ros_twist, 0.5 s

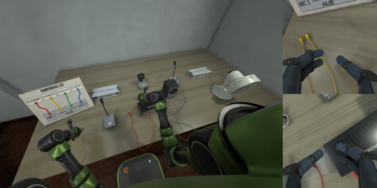R 552 -156 903, 48 -1 -88, -32 -93 -16, 27, tips 0 -22 145, 12 22 147, -12 21 146. L 440 375 878, 44 41 -80, 20 -91 -36, 26, tips 0 22 145, 12 -21 147, -12 -21 147. Base. Camera 106 -21 1562, 60 -18 -78, -28 -96 0

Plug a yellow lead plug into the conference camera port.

right_twist: {linear: {x: 0.000, y: 0.000, z: 0.000}, angular: {x: 0.00, y: 0.00, z: 0.00}}
right_gripper: {position: 0.027}
right_thumb: {thumb_x: 0.000, thumb_y: 0.000, thumb_z: 0.000}
right_index: {index_x: 0.000, index_y: 0.000, index_z: 0.000}
right_middle: {middle_x: 0.000, middle_y: 0.000, middle_z: 0.000}
left_twist: {linear: {x: 0.044, y: 0.052, z: 0.040}, angular: {x: 0.47, y: -0.06, z: -0.52}}
left_gripper: {position: 0.027}
left_thumb: {thumb_x: 0.000, thumb_y: 0.000, thumb_z: 0.000}
left_index: {index_x: 0.000, index_y: 0.000, index_z: 0.000}
left_middle: {middle_x: 0.000, middle_y: 0.000, middle_z: 0.000}
cmd_vel: {linear: {x: 0.000, y: 0.000}, angular: {z: 0.000}}
